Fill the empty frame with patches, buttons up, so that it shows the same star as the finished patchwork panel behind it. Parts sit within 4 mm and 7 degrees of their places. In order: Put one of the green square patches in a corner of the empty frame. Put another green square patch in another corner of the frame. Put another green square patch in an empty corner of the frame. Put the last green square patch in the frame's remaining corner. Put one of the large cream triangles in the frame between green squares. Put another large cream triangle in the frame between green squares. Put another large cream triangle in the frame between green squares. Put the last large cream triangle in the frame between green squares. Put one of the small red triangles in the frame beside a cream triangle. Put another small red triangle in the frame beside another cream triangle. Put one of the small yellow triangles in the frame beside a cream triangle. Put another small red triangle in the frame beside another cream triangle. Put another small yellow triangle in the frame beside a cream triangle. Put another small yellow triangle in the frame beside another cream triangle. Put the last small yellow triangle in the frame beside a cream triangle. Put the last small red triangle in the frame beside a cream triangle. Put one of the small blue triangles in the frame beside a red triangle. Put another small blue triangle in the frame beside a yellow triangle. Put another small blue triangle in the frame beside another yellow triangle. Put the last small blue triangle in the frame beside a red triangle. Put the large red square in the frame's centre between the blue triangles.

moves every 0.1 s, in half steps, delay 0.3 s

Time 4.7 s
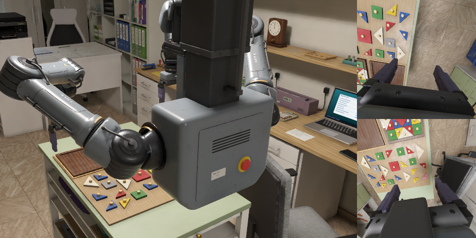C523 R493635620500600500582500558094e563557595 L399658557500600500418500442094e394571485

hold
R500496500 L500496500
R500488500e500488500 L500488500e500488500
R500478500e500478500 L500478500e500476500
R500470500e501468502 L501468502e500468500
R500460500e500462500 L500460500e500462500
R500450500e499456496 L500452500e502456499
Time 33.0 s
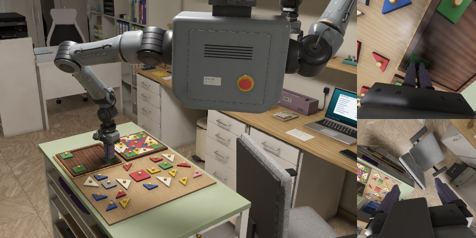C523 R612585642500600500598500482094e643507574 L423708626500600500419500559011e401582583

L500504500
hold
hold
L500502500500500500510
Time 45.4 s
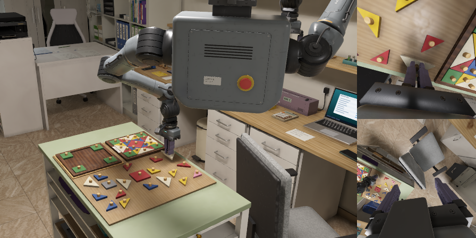C523 R612585642500600500598500482094e643507574 L489704638499600500434499575011e430598612

L411498508500538500500e454466475
L407498509500536500500e456470469
L405500508500536500500e460472468
L407500508500538500500
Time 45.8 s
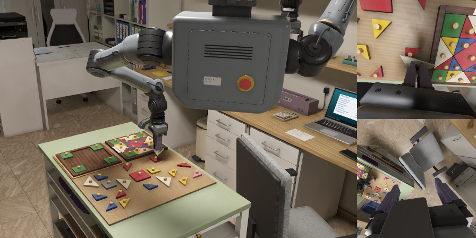C523 R612585642500600500598500482094e643507574 L472701639500600500459500591011e419590607

L407500509500538500500
L407500509500536500500
L405500510500536500500
L405498508501538502500
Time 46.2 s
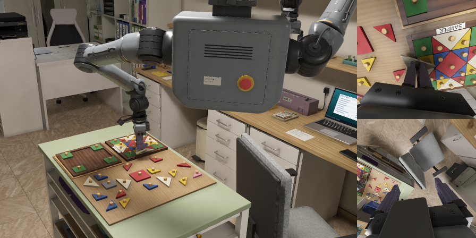C523 R612585642500600500598500482094e643507574 L451701641500600500486500599011e411585599

L405498508501538502500
L407500508500538500500
L407500509500536500500
L407500509500536500500
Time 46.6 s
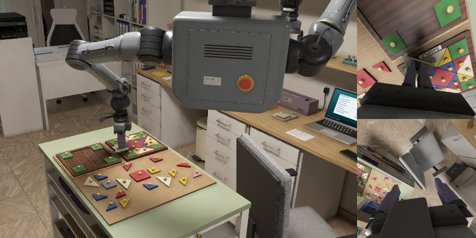C523 R612585642500600500598500482094e643507574 L429701643499600500515500599011e406581594

L407500509500538500500
L407500508501538502500
L409500509501538502500e504496509
L416500508500536500500
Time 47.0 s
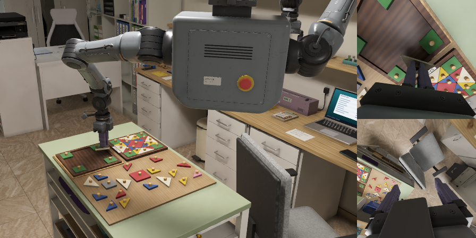C523 R612585642500600500598500482094e643507574 L408701645500600500542500591011e404580592

L428500508500534500500
L446506503500530500500
L471520502501520502500
L490530502501510502500
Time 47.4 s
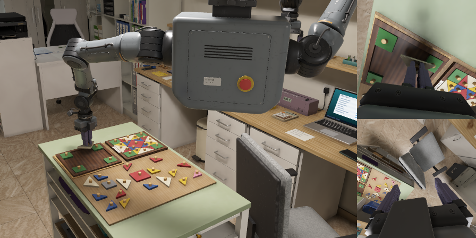C523 R612585642500600500598500482094e643507574 L390701647500600500566500576011e406580594

L497520499
L498506501
L498500501
hold
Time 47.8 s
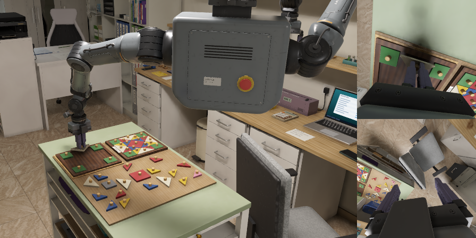C523 R612585642500600500598500482094e643507574 L386705647500600500573500568011e409584596

hold
L501502497
L501506497500502500500
L502510499
L501512502
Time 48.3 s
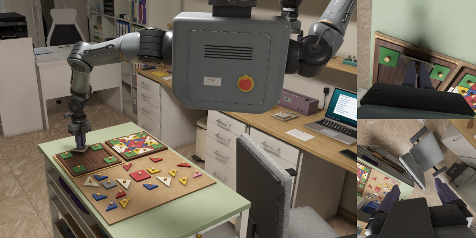C523 R612585642500600500598500482094e643507574 L386706647499600500573500569011e408584596

L499510503
L497508503
L497506503
L500504500
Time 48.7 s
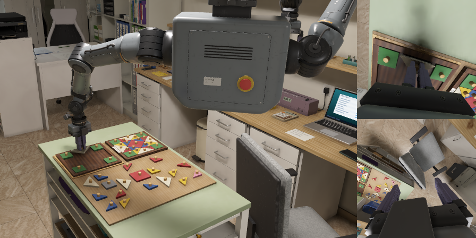C523 R612585642500600500598500482094e643507574 L386708647499600500573500568011e410586597

hold
hold
L502504499497500499510
L502504499497500499507
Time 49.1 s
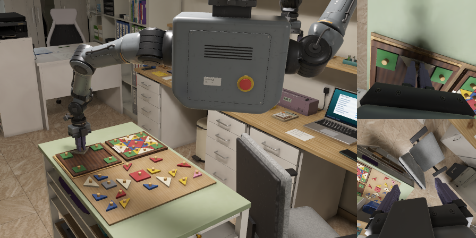C523 R612585642500600500598500482094e643507574 L385709648499600501573500568011e410587598

hold
hold
L500488500
L497470499
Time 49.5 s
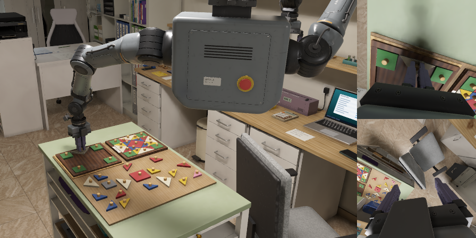C523 R612585642500600500598500482094e643507574 L385709648500600500573500568020e411587598

L509460495
L532464482
L556478468500500500512
L573492455
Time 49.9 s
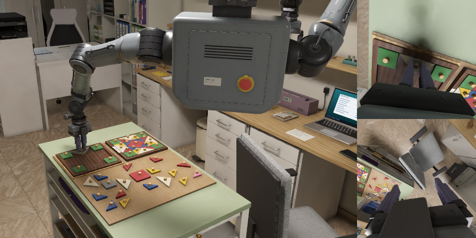C523 R612585642500600500598500482094e643507574 L386705647500600500573500568018e408583596

L583498449500498500500
L589500447
L591502446
L593502446
